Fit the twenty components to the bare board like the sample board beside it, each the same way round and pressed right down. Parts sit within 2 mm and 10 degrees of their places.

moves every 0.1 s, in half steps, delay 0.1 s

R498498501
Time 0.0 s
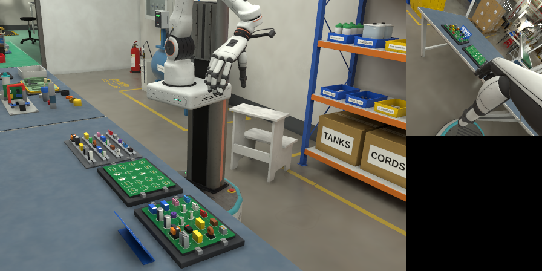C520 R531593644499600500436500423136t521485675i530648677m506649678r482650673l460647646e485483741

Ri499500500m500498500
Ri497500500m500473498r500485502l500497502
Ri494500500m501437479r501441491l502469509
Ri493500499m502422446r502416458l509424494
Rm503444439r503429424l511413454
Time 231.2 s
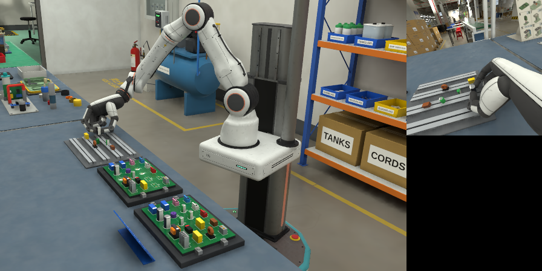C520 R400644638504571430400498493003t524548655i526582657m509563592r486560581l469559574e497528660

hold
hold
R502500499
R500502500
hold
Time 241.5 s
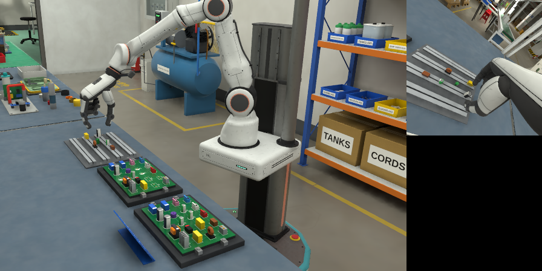C520 R400633639503600500412502452029t522530676i522597677m509562604r486557593l469556584e515518645

Rt500509499i500494499m499500500r500501500l501500500
Rt501523495i502477494m500500496r500501496l500500497
Rt500502500i500498500m500501500r500500501l500500499
Rt500492502i499511502m500500502l500500501
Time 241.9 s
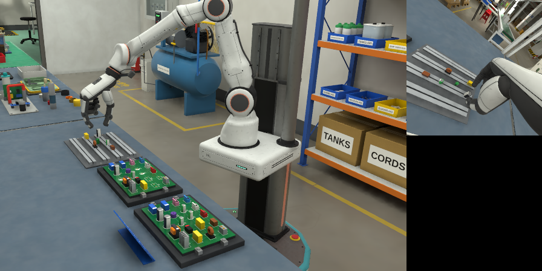C520 R400633639503600500412502452007t522545674i523585674m509561603r486558591l470555583e515518645

Rt499486503r500500503
hold
hold
hold
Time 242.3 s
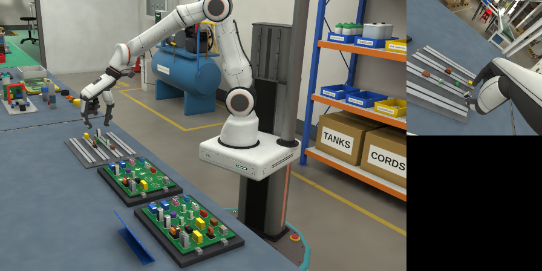C520 R400633639503600500412502452028t521532677i522601678m509561606r486557594l470555585e515518645

hold
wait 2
R501512502498508501500t500505500i499496500
R501526502500516500500
R503530501500514500500t500505500
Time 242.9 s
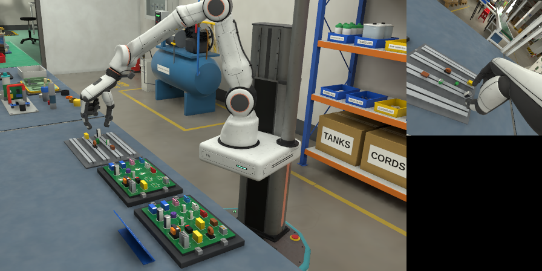C520 R400636639503600499409502458024t521535677i521599678m509561605r486557594l470556585e515518644

R502524499t500504500i500495500
R503514501t500504500
Rt500504500i500495500
Rt500504500i500495500
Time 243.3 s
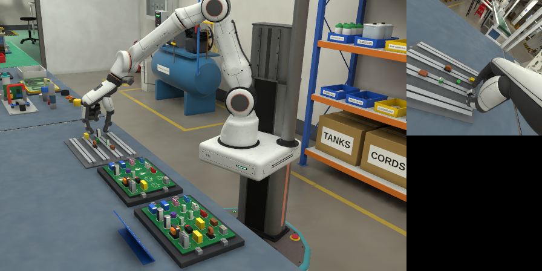C520 R401639639503600499408502460017t521540677i522594678m509561605r486557594l470556585e514518645

Rt500504500i500495500
Rt500504500i500495500
Rt500504500i500495500
R502500499t499504500i500495500
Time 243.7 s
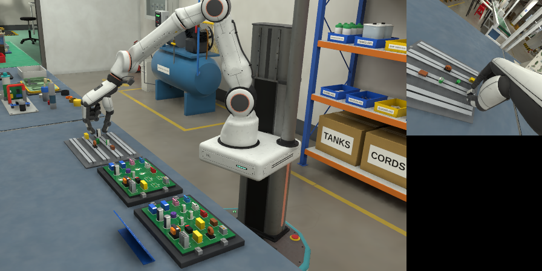C520 R401639639502600499408502460009t522545677i522589678m509561605r486557594l470556585e514518645

Rt500504500i501495500
Rt500504500i501494500
R503498501t500504500i500494500
Rt500503499i500496499
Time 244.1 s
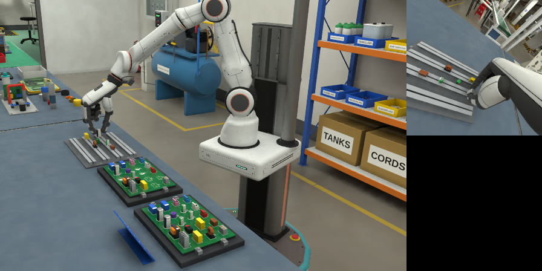C520 R401639639502600499408502460003t521548677i522584679m509561605r486557594l470556585e514518645

Rt501512496i502488495m500500496r500500496l501500497
R502498499t502520493i503480492m500499495
R502492499t502522493i503479492m500500495r500500496l501501496
R504478495i504479492m500500495r500500496l501501496
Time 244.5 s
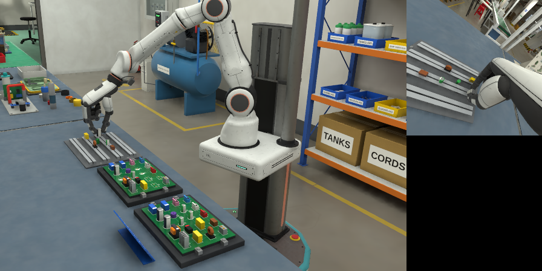C520 R401639639502600499408502460001t521550676i522583678m509561601r486557590l470556581e514518644

R506462487m500500495r500500496
R514452472t503521493r500501496l501501497
R521450449500498500500m500500496r500501496l500501497
R531460429m500500496r500501496l500501497
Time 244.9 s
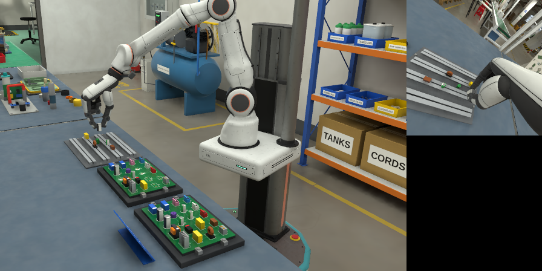C520 R403630633502600499409502460001t521550676i523583678m509561596r486558585l470557577e521516642

R537476415
R541490406500498500500m500500496r499501496l500501497
R541496403
R541500403m500501497r499501497l500501498
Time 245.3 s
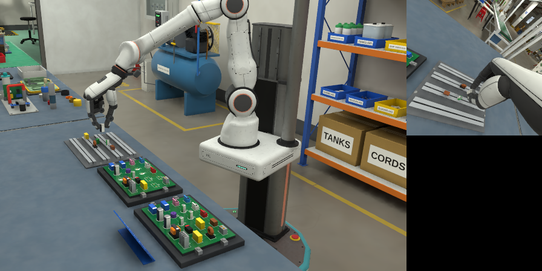C520 R412627614502600500409501459001t521550676i523583678m509562591r486559581l469559573e531515639

R540500404497498499500m500502498r500502498l500501499
R541498403497496499500
R541498403
R541498403
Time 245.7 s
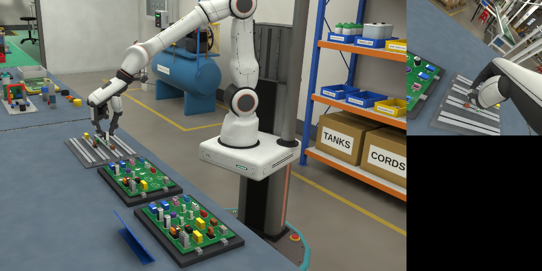C520 R421627593501600500410501457002t521550676i523583678m509564589r486560579l469560572e535514639

R541500403497498499500
R541498403
R541498403497498499500
R540498401t504521493r499501500
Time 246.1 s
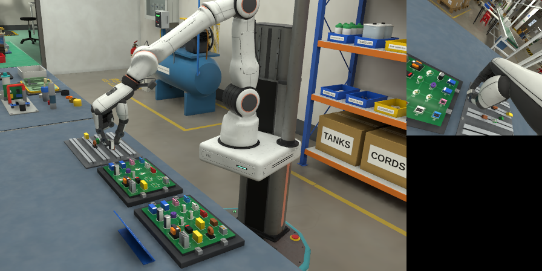C520 R429626572501600500410501456002t521550676i523583678m509564589r486560579l469560572e536514637

R540500404499498498500
R541500406
R538502409497498499500
R534508423
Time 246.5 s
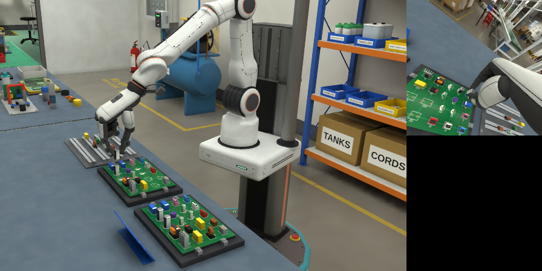C520 R438627551501600501411502455002t521550676i523583678m509564589r485561580l469560572e533515633

R527514439
R518520460
R510524481
R503522494497498499500
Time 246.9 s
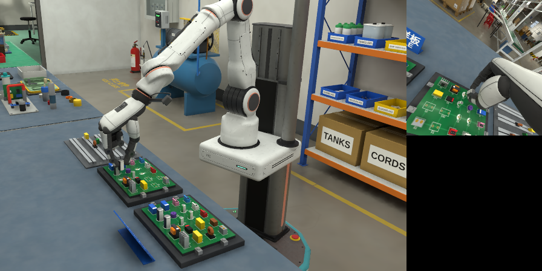C520 R442631541501600501411501455002t521550676i523583678m509564589r485561580l469560572e530516628

R501518502
R499512503
hold
R499500503t505521492
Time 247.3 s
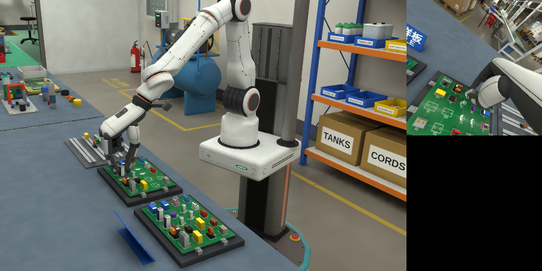C520 R442634541502600500411501454002t521550676i523583678m509564589r485561580l469560572e529516627

hold
R501500502
hold
hold
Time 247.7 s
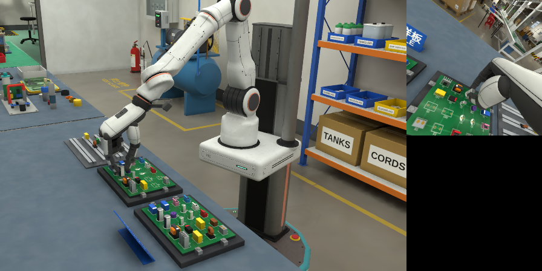C520 R442634541502600500411501454002t522550676i523583678m509564589r485561580l469560572e528516627

hold
hold
hold
R499498503
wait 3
R501502502503502501500
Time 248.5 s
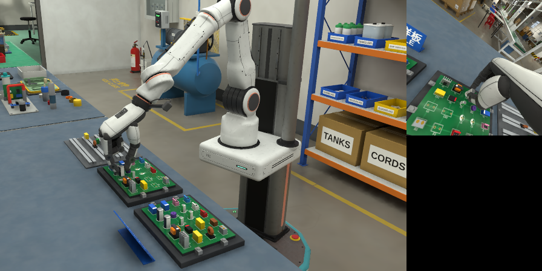C520 R442634541502600500411501454002t522550676i523583678m509564589r485561580l469560572e528516627

R499506503
R499510503503502501500
R501508502
R501504502
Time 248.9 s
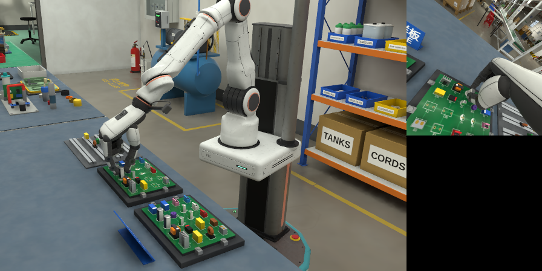C520 R442636542501600501411502455002t523550676i523583678m509564589r485561580l469560572e528516626

R501504502
hold
hold
hold
R502498503
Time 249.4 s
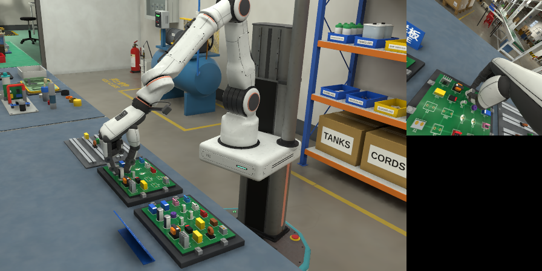C520 R442636542501600501411502455002t523550676i523583678m509564589r485561580l469560572e528516626

R504494502
R503492501t502521493
R503494501
R503498501
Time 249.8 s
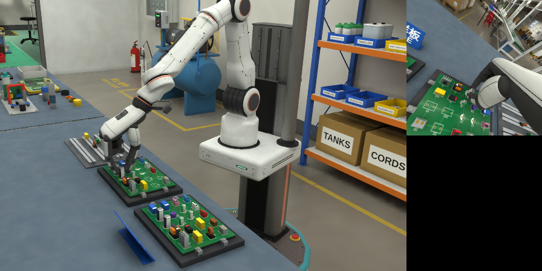C520 R442635542501600502411502455002t523550676i523583678m509564589r485561580l469560572e528516626

hold
R501504502
R501506502
hold
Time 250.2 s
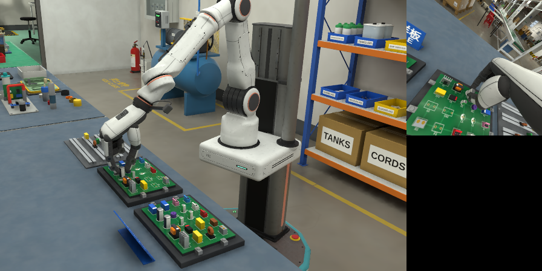C520 R443636542501600502411502455002t523550676i523583678m509564589r485561580l469560572e528516626

R501502502
hold
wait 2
R499498503
R499494503
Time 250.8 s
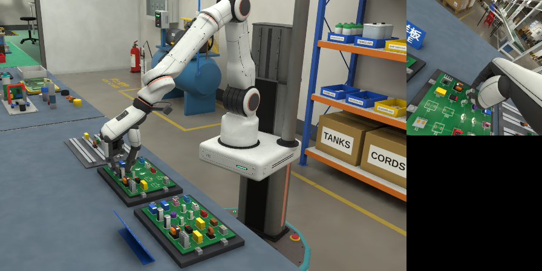C520 R443636542501600502411502455002t523550676i523583678m509564589r485561580l469560572e528516626

R498492501
R497492499
R498496501
R499500503
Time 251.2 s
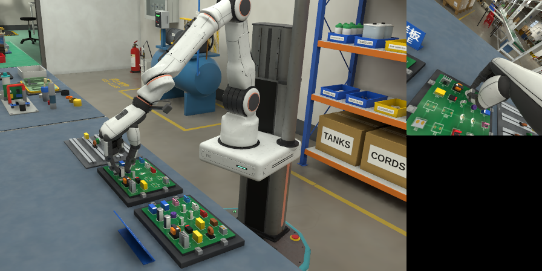C520 R442635542501600502411502455002t523550676i523583678m509564589r485561580l469560572e528516626

R501504502
R501506502
R501504502
R501504502
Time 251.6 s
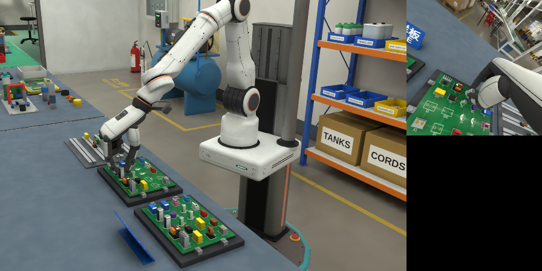C520 R442636542501600501411502455002t523550676i523583678m509564589r485561580l469560572e528516626

hold
hold
hold
R504506502
R504508502
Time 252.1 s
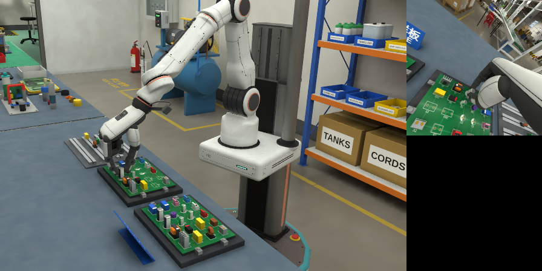C520 R442636542501600501411501455002t523550676i523583678m509564589r485561580l469560572e528516626

R505510504
R505512504
hold
hold
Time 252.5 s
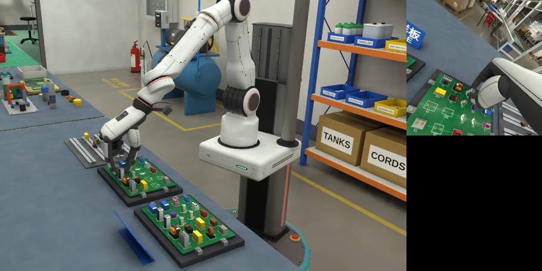C520 R442636542501600501411501455002t523550676i523583678m509564589r485561580l469560572e528516626

hold
hold
R503510505
R503514505t502520494i503478492
R503516505
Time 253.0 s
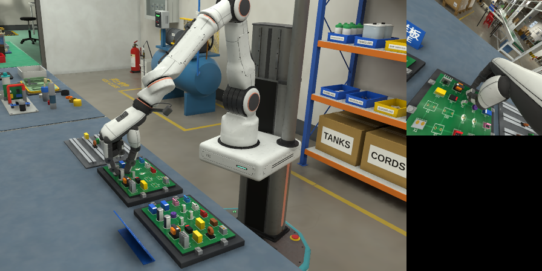C520 R442637542501600501411501455002t523550676i523583678m509564589r485561580l469560572e527516625

R503516505
hold
hold
R504506502t500510497i501489496
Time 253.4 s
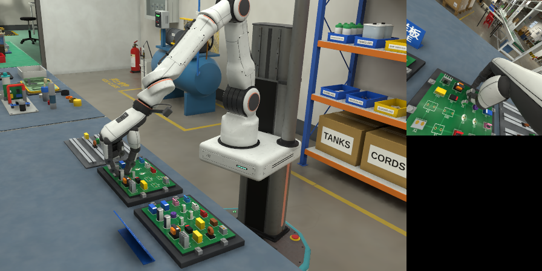C520 R442638542501600501411501455002t523550676i523583678m509564589r485561580l469560572e527516625

R503498501t500499500i500499500
Ri500501500
R501498502t500498500i500501500
R501494502t500498500i500501500
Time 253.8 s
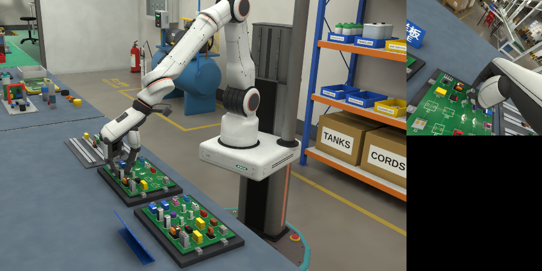C520 R442637542501600502411502455004t523549676i522586678m509564589r485561580l469560572e527516625

R501488502t500497500i500502499
R502474503t499489500i499508499m500499506r500499502l501497503
R500466504t499486500i499515499r500497509l500498504
R496470514i499511500m500499511r500499507l501497508
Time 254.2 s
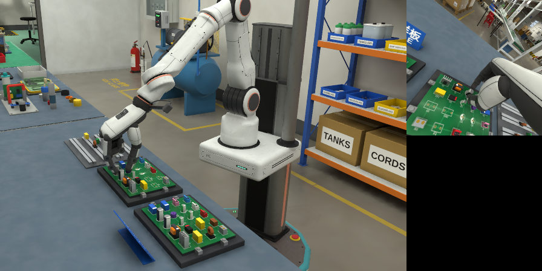C520 R442633542501600502411502455017t522539676i522594677m509563594r485559583l469557575e529516627

R491478528m500500506r500499504l501499505
R482490549m499501505r500500503
R475496569499498498500m499500503r500500503l501500502
R471500586m500500503r500500503l500500502
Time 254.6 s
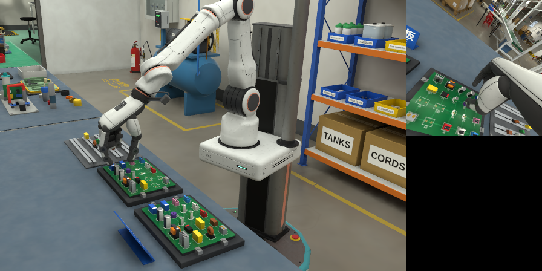C520 R439630552502600501411502455026t521533676i522600678m509563601r486558589l469556580e532515632

R467498592m500500503r500500503l500500502
R467500595m500500503r500500503l500500503
R465498596501498502500l501500502
R465498596m500500502r500499502
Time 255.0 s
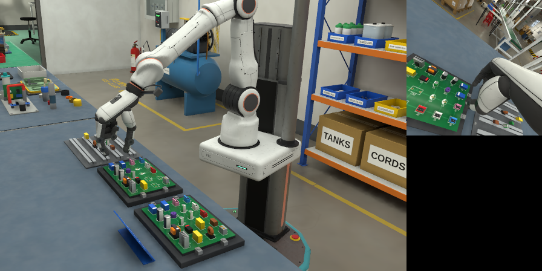C520 R431630572502600500411502454026t521533676i522600678m509562604r486558592l469556584e535514637

R464498599l501499501
R464500599m500500501
R466500598500498500500
R465500596
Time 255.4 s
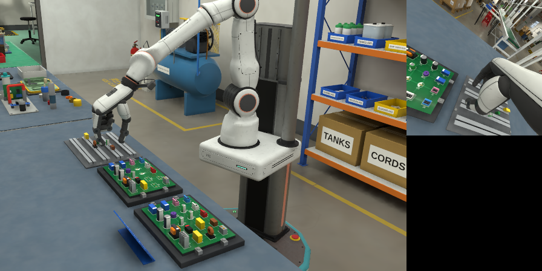C520 R424630592502600499412501453026t521533676i522600678m509562605r486557594l470555585e536514639

R465502596
R468504589
R472506580503498501500
R479510560
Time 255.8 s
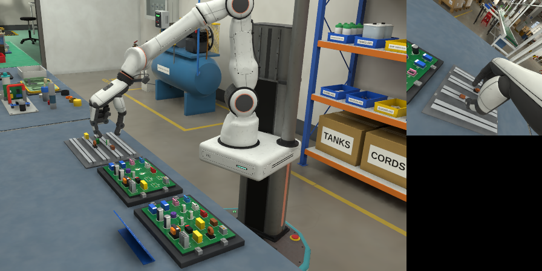C520 R416631611502600499412501452026t521533676i522600678m509562605r486557594l470555585e531515639

R485514543
R494512522
R499510507
hold
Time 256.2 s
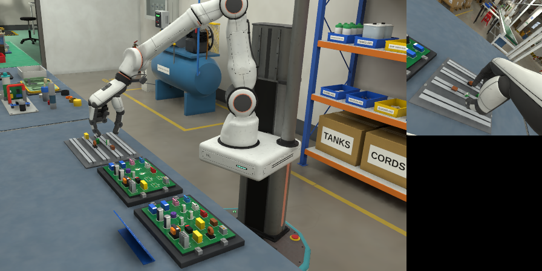C520 R414633617502600499412501452026t522533676i522600678m509562605r486557594l470555585e528515640

R502502499
hold
R500500500
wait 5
R502500499
hold
hold
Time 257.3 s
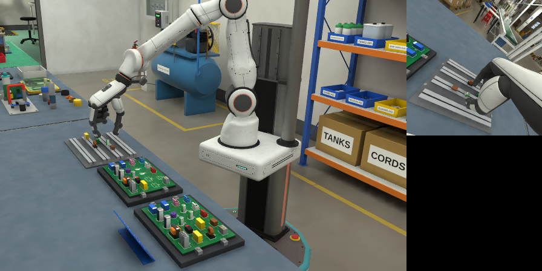C520 R414634617502600500412501452026t522533676i522600678m509562605r486557594l470555585e528515640

hold
R502514499500502500500t500503500i500497500
R502528499500504500500
R502532499500504500500i500497500
R500526500500502500500t500503500i500497500
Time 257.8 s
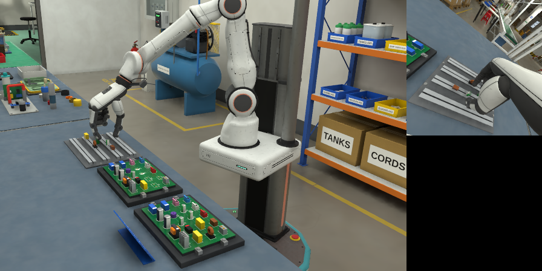C520 R414638617502600500411502454023t522536676i522598678m509562605r486557594l470555585e526515640

R500514500i500497500
Ri500497500
Rt499502500i499497500
Rt499503500i499497500
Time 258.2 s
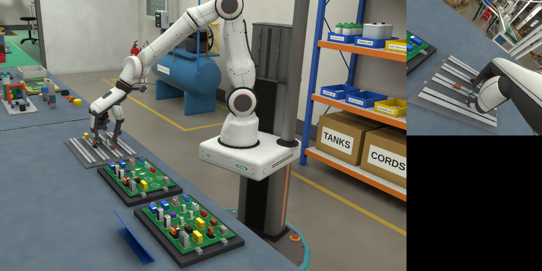C520 R414640617502600500411502454019t522538676i522595678m509562605r486557594l470555585e524516640

Ri500496500
R502500499t500503500i500496500
Rt500503500i500496500
Ri500496500
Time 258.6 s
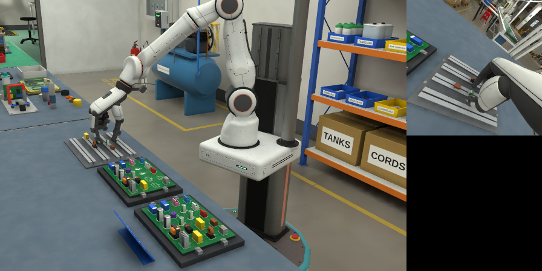C520 R414641617502600500411502454013t521541676i522590678m509562605r486557594l470555585e524516640

Rt500503500i500496500
Ri500496500
Rt500503500i500496500
Rt500503500i501495500
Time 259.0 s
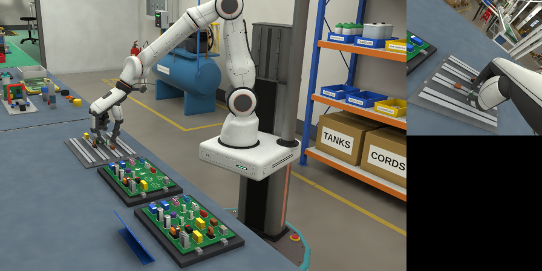C520 R414641617502600500411502454008t521545676i522586678m509562605r486557594l470555585e524516640

Ri501495500
Rt500503500i501495500
Rt500503500i500495500
Ri500495500
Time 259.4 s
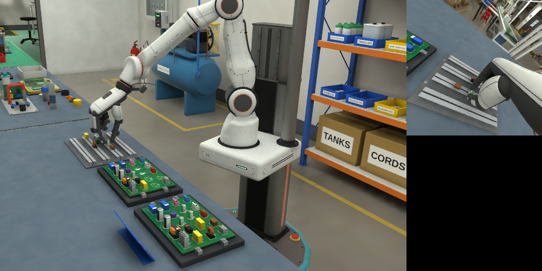C520 R414641617502600500411502454002t522548676i523580678m509562605r486557594l470555585e524516640

Rt500501500i500498499
Rt501508498i502491497m500500498r500500498l500501498
Rt502515495i503485493m500499495r500500496l501500496
Rt502519494i503481493r500500496l501501496
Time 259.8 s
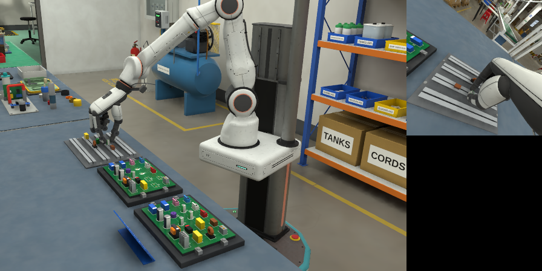C520 R414641617502600500411502454000t522549676i523578678m509562604r486557593l470556584e524516640

R503496501m500500495r500500496l501501496
R503490501m500500495r500500496l501501496
R506474494i503481493r500501496
R510460485m500500496r500501496l500501497
